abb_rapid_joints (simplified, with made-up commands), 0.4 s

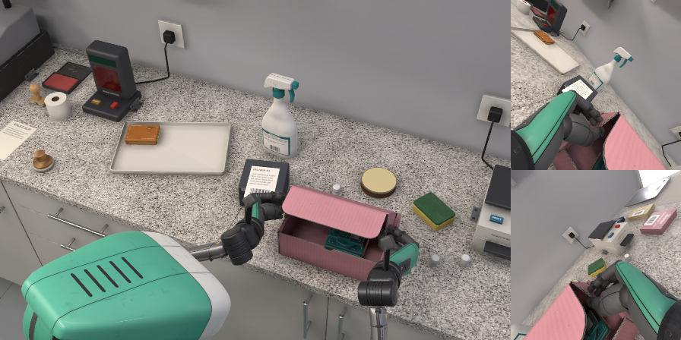R joints 27 36 -11 120 22 -60 108, 607 -198 147, 64 69 -33, 68 -71 -16, 6, tips 16 33 125, 24 53 126, 4 55 127, -12 51 121, -28 53 109. L joints 50 23 -52 120 -13 -94 145, 569 46 151, 82 -47 -32, -44 -88 16, 6, tips 15 -34 125, 21 -54 126, 5 -56 126, -13 -51 122, -27 -49 109. Torso joints 241. Base. Camera -285 -477 1295, 57 41 -72, 54 -84 -5
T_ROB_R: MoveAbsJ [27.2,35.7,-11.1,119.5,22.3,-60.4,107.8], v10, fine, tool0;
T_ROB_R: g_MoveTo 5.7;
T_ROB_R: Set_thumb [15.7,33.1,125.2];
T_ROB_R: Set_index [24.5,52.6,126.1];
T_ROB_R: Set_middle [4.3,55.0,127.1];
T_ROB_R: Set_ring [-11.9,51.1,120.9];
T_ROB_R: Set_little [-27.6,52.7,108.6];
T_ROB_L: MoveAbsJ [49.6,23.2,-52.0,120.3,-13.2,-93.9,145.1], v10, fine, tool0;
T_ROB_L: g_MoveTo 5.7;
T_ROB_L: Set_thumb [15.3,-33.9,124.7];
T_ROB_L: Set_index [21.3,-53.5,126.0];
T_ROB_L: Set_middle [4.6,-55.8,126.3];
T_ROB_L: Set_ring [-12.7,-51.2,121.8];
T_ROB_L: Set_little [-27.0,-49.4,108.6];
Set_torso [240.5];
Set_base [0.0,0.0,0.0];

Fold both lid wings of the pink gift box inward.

T_ROB_R: MoveAbsJ [27.8,36.3,-11.4,118.4,25.2,-59.7,106.1], v20, fine, tool0;
T_ROB_R: g_MoveTo 10.3;
T_ROB_R: Set_thumb [15.8,30.3,125.0];
T_ROB_R: Set_index [25.5,56.1,126.6];
T_ROB_R: Set_middle [4.1,57.6,127.1];
T_ROB_R: Set_ring [-11.9,53.7,120.9];
T_ROB_R: Set_little [-27.6,55.3,108.6];
T_ROB_L: MoveAbsJ [49.2,23.8,-51.5,120.2,-11.2,-92.1,144.6], v20, fine, tool0;
T_ROB_L: g_MoveTo 0.0;
T_ROB_L: Set_thumb [18.1,-47.0,121.4];
T_ROB_L: Set_index [20.4,-47.3,124.0];
T_ROB_L: Set_middle [4.5,-50.4,124.4];
T_ROB_L: Set_ring [-12.2,-50.2,121.7];
T_ROB_L: Set_little [-27.0,-50.4,108.6];
